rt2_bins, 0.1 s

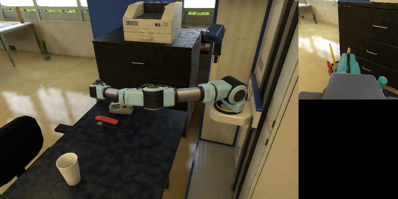R 117 -926 179, -85 -44 -29, -44 89 -5, 6. Camera 1123 -205 783, -79 -30 -53, -34 94 -4

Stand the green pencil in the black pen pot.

0 128 129 122 127 128 128 254
